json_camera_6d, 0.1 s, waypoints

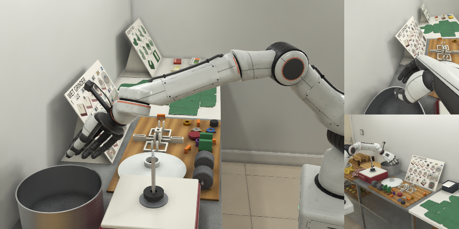R -292 103 1192, -70 70 15, -1 -22 98, 30, tips 21 41 176, 30 92 178, 6 92 178, -18 93 173, -39 96 155. Base. Camera 1541, 1 -91 -41
{"arm": {"position": [-0.292, 0.103, 1.192], "rotation": [-0.714, -0.681, -0.160, -0.007, -0.222, 0.975], "gripper": 0.030, "thumb": [0.021, 0.041, 0.176], "index": [0.030, 0.092, 0.178], "middle": [0.006, 0.092, 0.178], "ring": [-0.018, 0.093, 0.173], "little": [-0.039, 0.096, 0.155]}, "base": [0.000, 0.000, 0.000]}

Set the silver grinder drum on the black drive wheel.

{"arm": {"position": [-0.300, 0.155, 1.220], "rotation": [-0.710, -0.685, -0.160, -0.005, -0.223, 0.975], "gripper": 0.029, "thumb": [0.021, 0.040, 0.176], "index": [0.030, 0.092, 0.178], "middle": [0.005, 0.093, 0.178], "ring": [-0.018, 0.093, 0.173], "little": [-0.039, 0.096, 0.155]}, "base": [0.000, 0.001, 0.000]}
